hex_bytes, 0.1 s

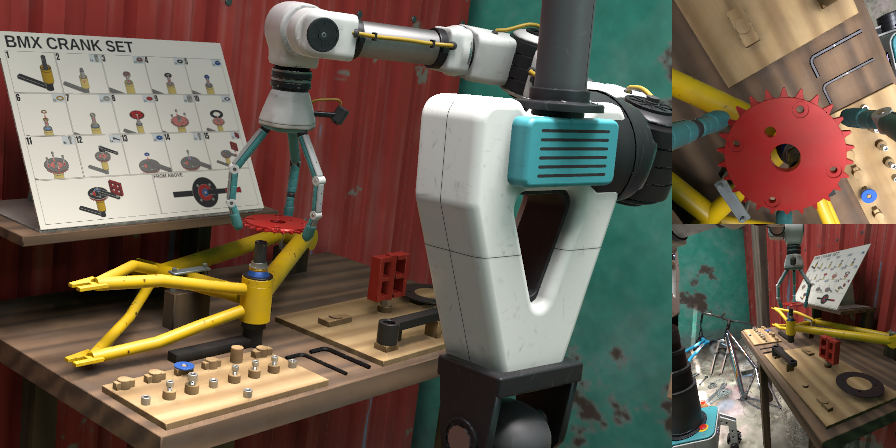R -51 343 1503, 0 100 0, -21 0 -98, 106, tips 0 -58 200, 52 29 200, -52 30 200. Base. Camera 531, 2 22 98, 99 -11 0

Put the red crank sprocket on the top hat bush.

7D384283A8008008007B3800800800800800800800800800800800800
